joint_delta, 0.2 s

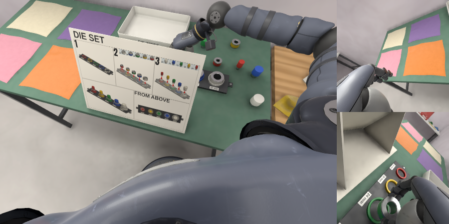R joints 65 60 -77 99 96 -50 -33, 524 -226 77, 0 -1 -100, 44 90 0, 40, tips 17 20 124, 23 75 126, 6 75 125, -10 43 56, -22 42 51. L joints 32 78 3 113 78 -93 22, 455 435 332, 0 0 -100, -100 0 0, 96, tips 15 12 123, 21 -106 124, 4 -106 125, -13 -107 122, -28 -104 102. Torso joints 737. Base. Head -20 66. Camera 107 -20 575, 38 -14 -91, -34 -94 0

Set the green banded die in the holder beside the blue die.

R500496500503496500504486t502528492i498483496m500487496r500499500l500500500 L498500503501500500500500 B500500500
